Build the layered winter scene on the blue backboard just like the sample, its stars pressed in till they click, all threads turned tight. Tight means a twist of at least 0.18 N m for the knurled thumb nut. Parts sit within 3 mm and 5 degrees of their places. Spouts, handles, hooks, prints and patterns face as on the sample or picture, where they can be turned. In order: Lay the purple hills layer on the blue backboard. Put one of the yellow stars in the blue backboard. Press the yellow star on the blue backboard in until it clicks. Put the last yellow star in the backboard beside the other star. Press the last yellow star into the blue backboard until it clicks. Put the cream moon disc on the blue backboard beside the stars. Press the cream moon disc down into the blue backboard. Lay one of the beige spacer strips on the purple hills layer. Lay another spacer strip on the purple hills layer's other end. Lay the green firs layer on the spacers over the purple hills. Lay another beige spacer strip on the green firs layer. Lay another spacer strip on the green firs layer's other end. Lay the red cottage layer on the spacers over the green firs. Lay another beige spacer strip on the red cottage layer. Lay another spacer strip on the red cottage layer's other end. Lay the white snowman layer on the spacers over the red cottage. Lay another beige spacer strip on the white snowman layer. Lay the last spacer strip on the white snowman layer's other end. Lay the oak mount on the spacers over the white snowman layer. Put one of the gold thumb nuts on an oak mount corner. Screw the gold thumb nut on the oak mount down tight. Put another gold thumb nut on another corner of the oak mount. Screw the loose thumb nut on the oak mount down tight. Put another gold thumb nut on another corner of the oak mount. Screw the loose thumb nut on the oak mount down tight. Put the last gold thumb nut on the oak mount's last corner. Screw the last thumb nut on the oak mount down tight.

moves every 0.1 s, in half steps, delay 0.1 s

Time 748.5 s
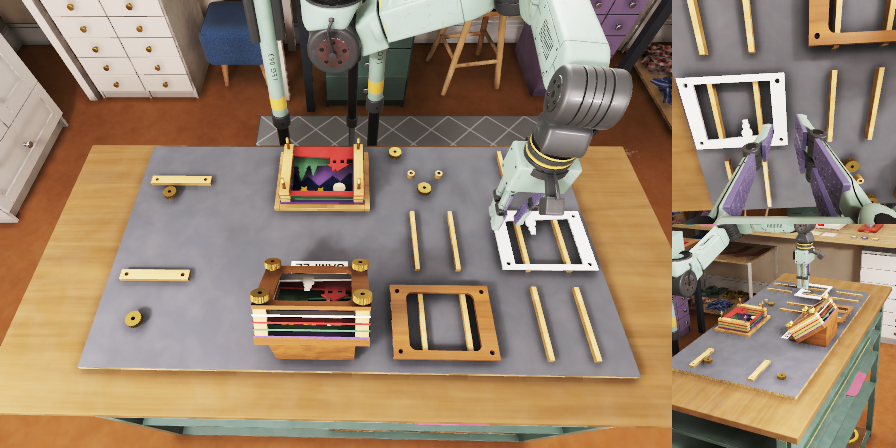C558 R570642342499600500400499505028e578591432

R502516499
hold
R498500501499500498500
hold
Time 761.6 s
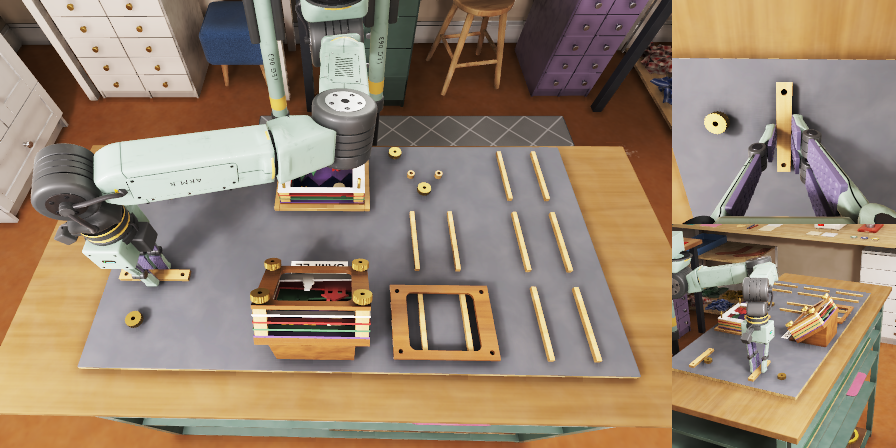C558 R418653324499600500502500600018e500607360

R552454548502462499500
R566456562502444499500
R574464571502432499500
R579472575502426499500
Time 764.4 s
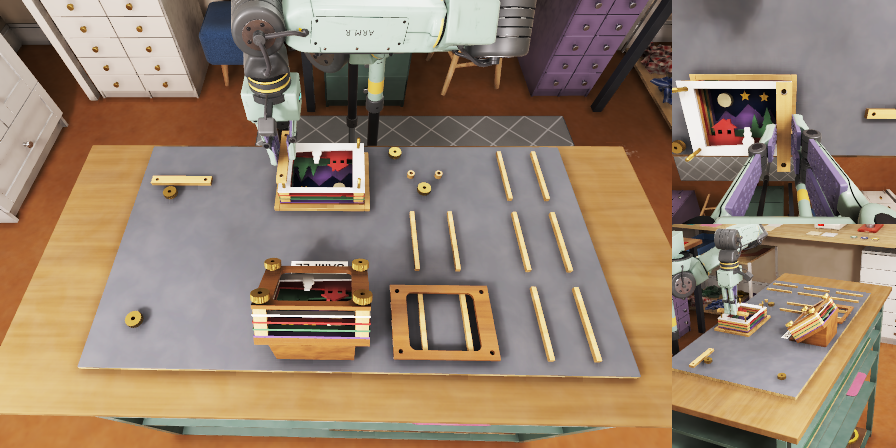C558 R472636375500600500400500502018e559590395

R500512500
R500512500
R500510500
R500510500
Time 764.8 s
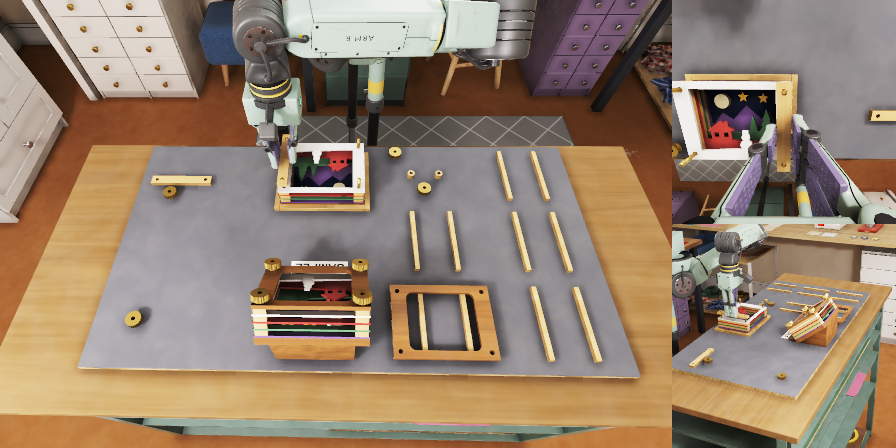C558 R473638375500600500400500502018e560590395

R500510500
R500512500
R500512500
R500510500
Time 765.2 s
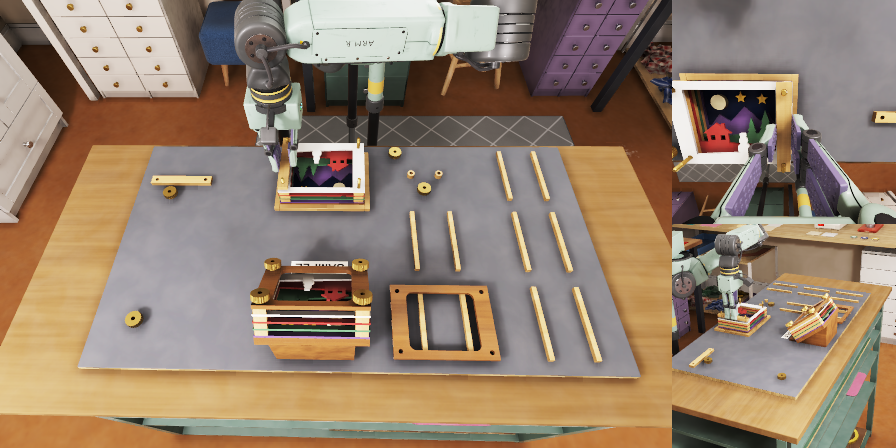C558 R472640375500600500400500502018e560591395

R500508500
hold
hold
R500500500501500502510
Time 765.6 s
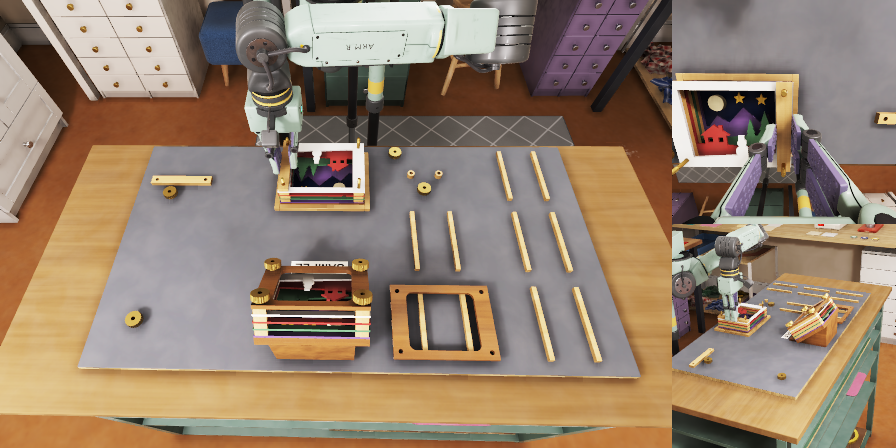C558 R473642375500600500400500502018e560592394

R500500500500500500507
R500500500500500500500
hold
hold
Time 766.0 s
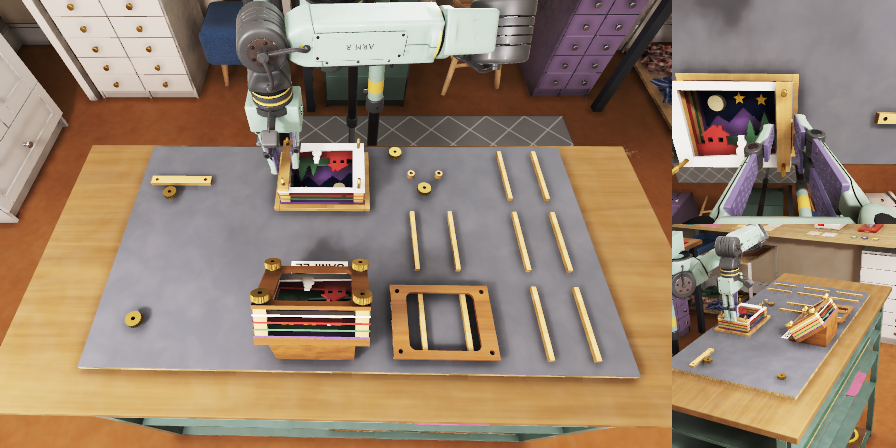C558 R472642375500600500400500502025e560592394

hold
R500486500
R497474499500502500500
R478464500500514500500
R457462499500528500503
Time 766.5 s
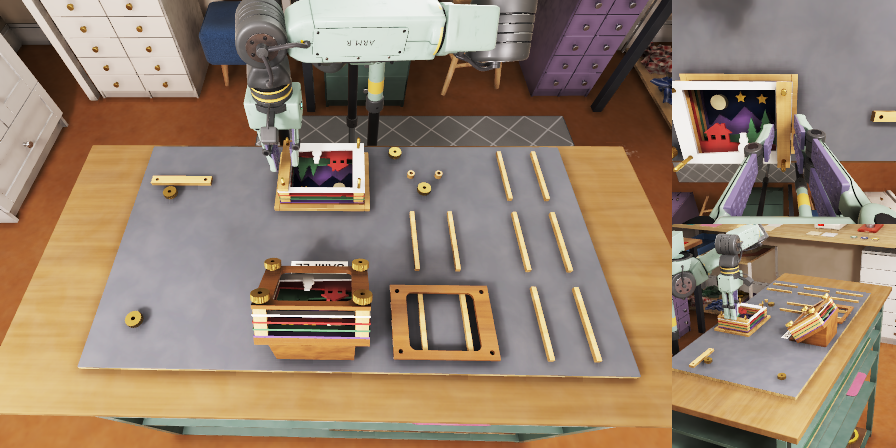C558 R472639375500600500400500503025e560591395

R431472499500554500500
R415488500500576500500e421512420
R407502500500586500500e410524415
R407508500500586500500e407526424
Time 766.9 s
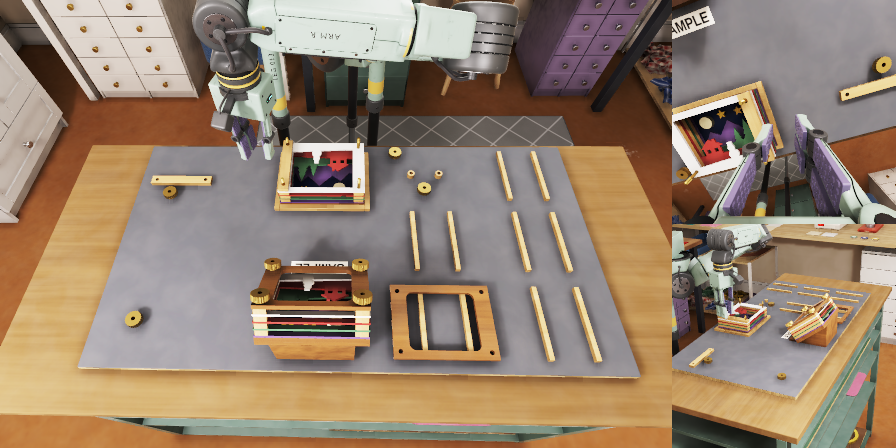C558 R459633376500600500408500539028e547590383

R407510500500586500500
R406514501498586501500
R406518501499586503500
R412524499501584502500
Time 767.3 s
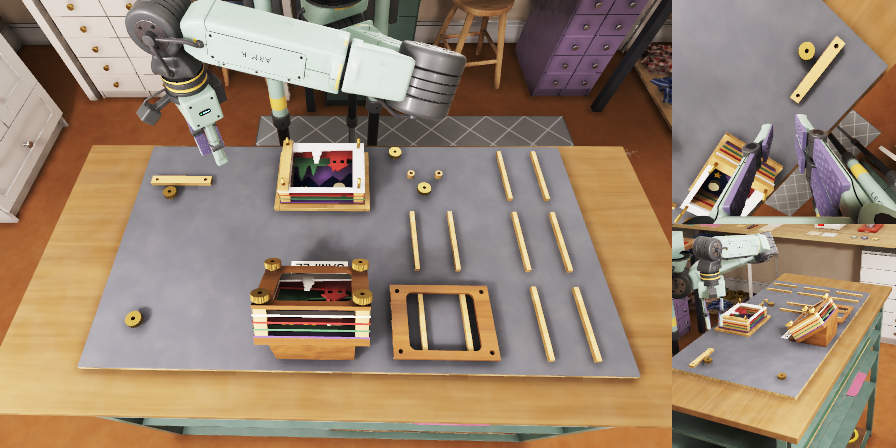C558 R439635376500600500450500586028e526595369

R423534499501570502500
R441542500498550501500
R467540500498528501500
R488528500
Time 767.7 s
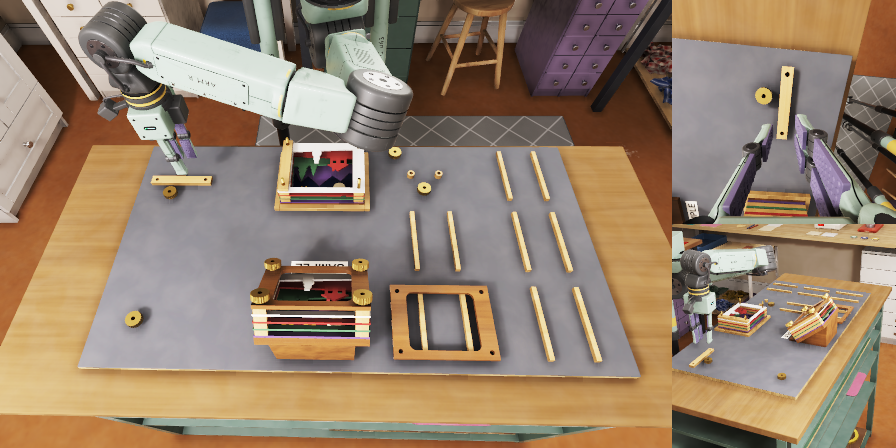C558 R423642376501600501498499600028e509602362

R499514498
R500504500
hold
hold
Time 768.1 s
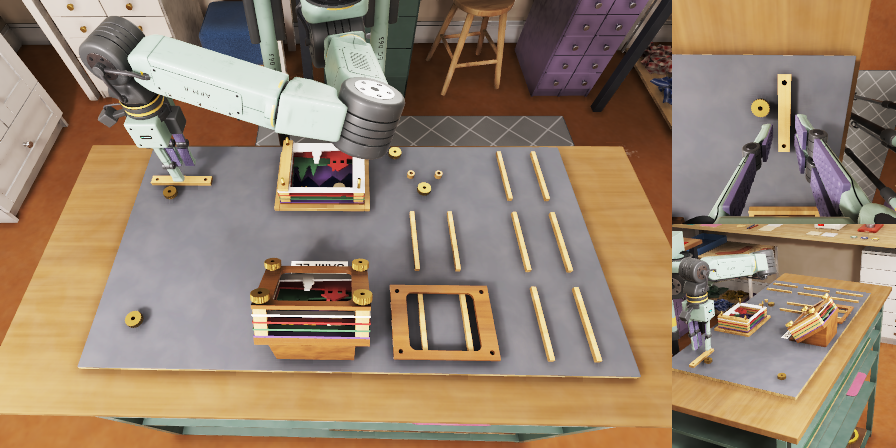C558 R421646376500600500502500600028e508604361

hold
R502508499
R500518500
R500528500
R500532500
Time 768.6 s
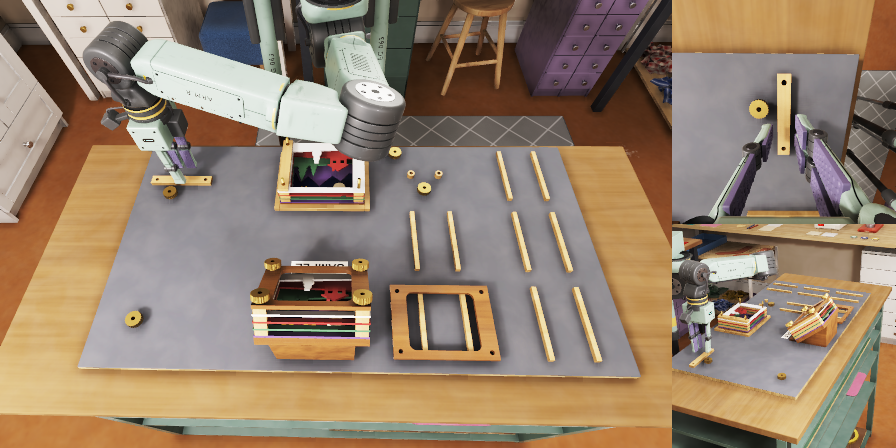C558 R421648376500600500502500600028e508605361

R500526500
R500518500
hold
hold
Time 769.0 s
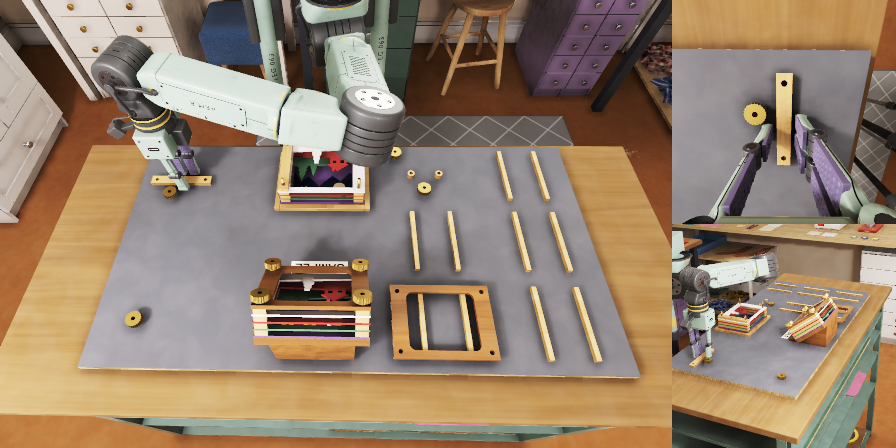C558 R421653376500600500502500600028e509607361

R500500500
R500500500500500500484
hold
hold
hold
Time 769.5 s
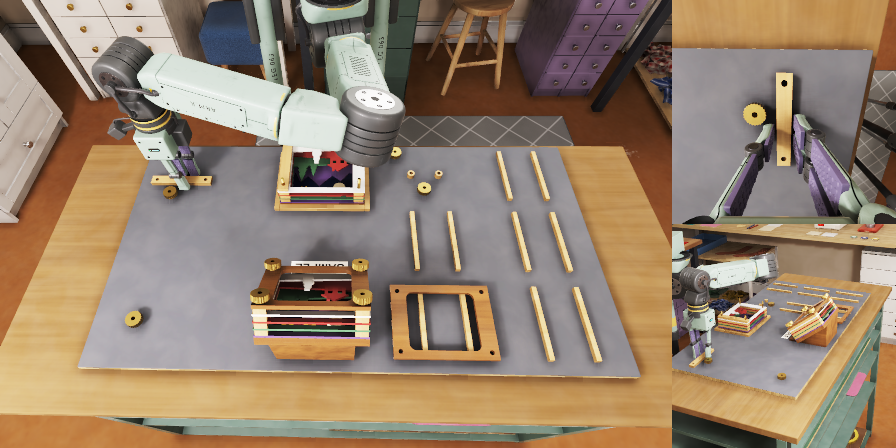C558 R421653376500600500502500600021e509607361

hold
hold
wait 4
R500486500
R504468500500504500500
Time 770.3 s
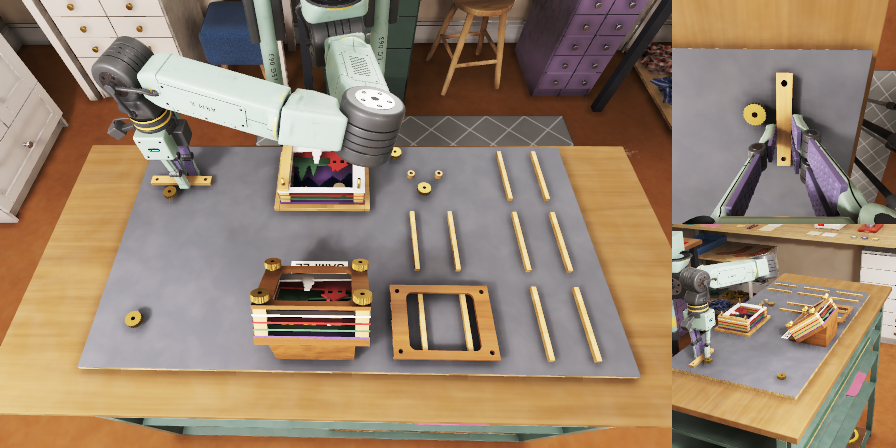C558 R421653376500600500502500600018e509607361

R523444499500514500500e524458515
R547428499500526500500e547454522
R574432498500540500500e567476524
R593450497500554500500e589484531
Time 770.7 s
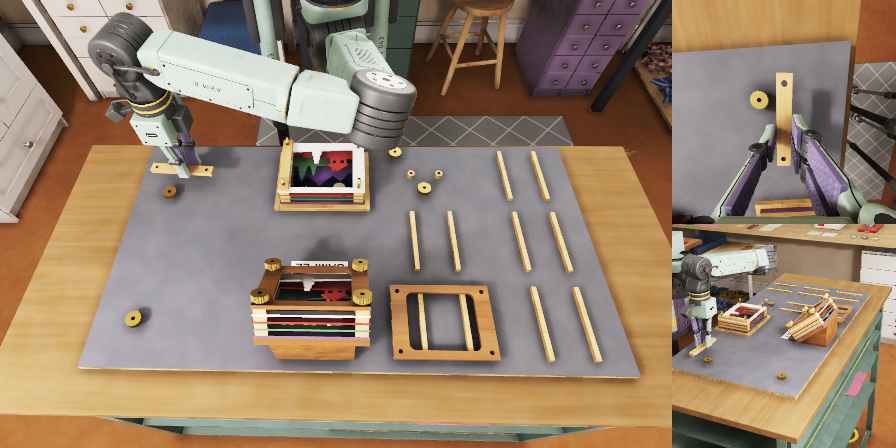C558 R426642376500600500512500599018e514600363

R607466496502562499500e603484543
R614474496501564497500e609488552
R617482497501564497500e608494561
R618484496501564497500e607494571
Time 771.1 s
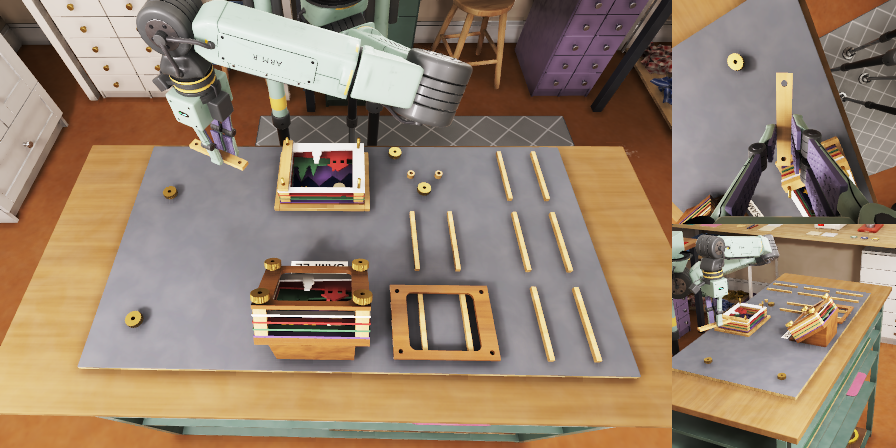C558 R447634375499600500552501586018e535598371

R615484495502564499500e602500577
R617484497502564499500e596498588
R615484498501564497500e588498593
R615484495499564498500e579496601
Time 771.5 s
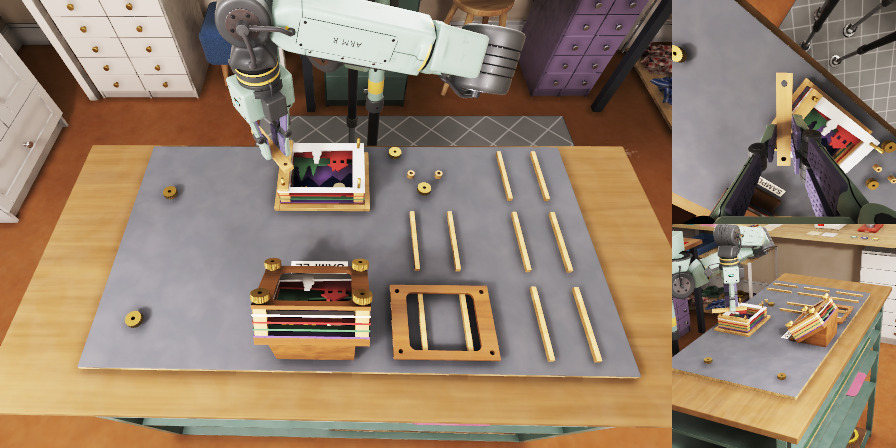C558 R472630374499600500585501553018e557598388

R617488497499564498500e572502606
R612494497501558497500e560500604
R599510496501544497500e546498599
R579524497502528499500e533496586
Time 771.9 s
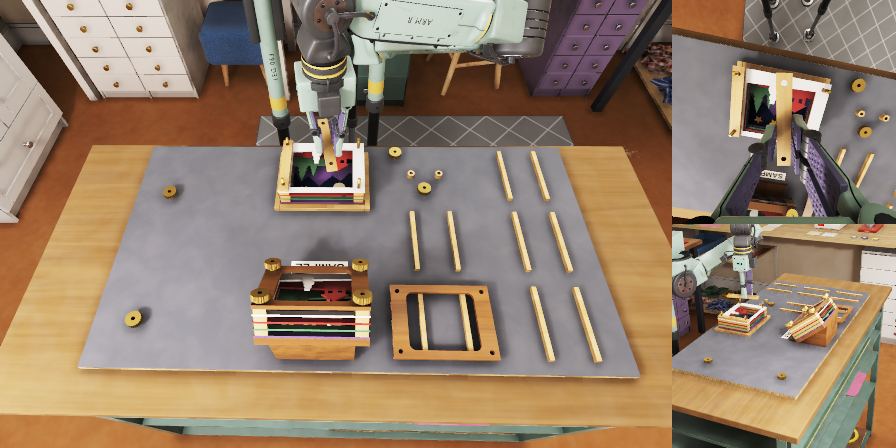C558 R496628373500600500599500511018e573598409

R544530498e519496556
R516526499499504498500e508494531
R503516498e501492513
hold
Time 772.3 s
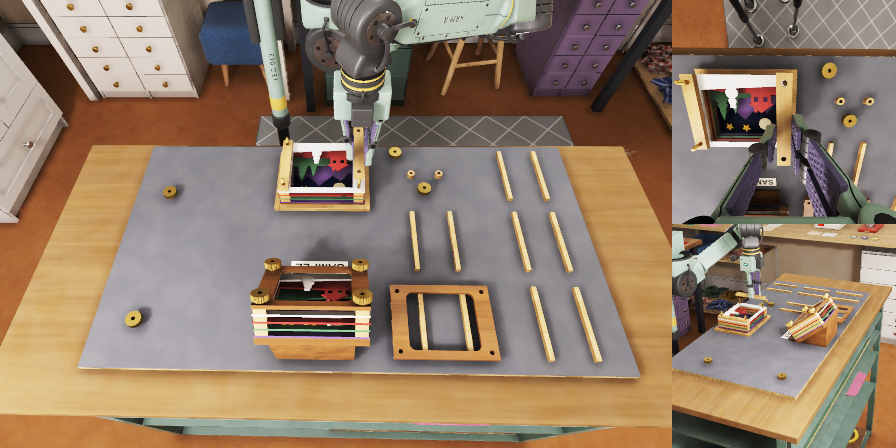C558 R507633372500600500600500498018e578597422

R500500500
hold
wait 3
R500502500498500501500
R500504500496500500500
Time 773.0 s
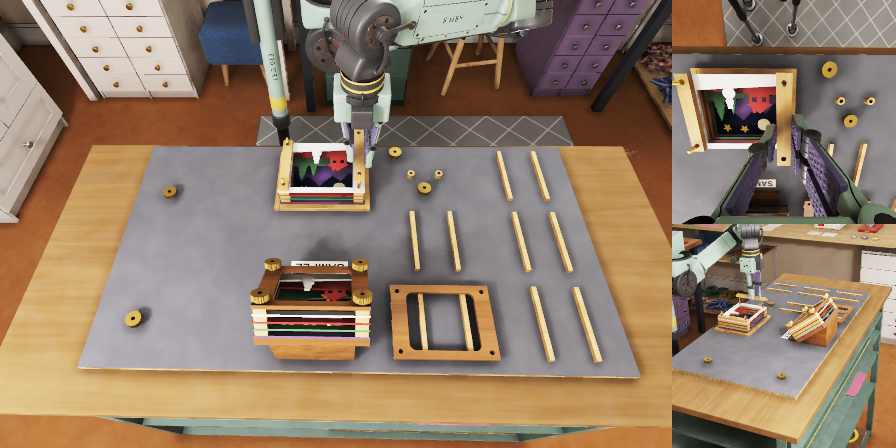C558 R507634372500600500600500498018e578597423

R500506500494500502500
R500506500494500502500
R502508499496500500500
R500510500
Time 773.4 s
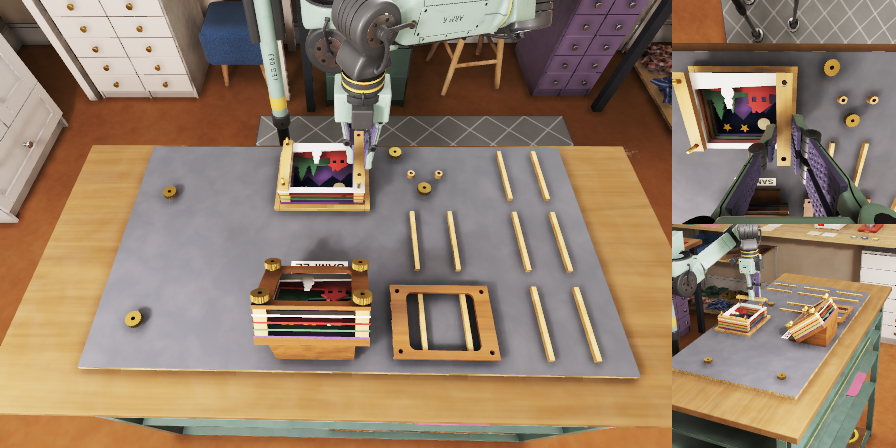C558 R507635372500600496600500498018e579598424

R500512500
R500512500
R500510500
R500510500
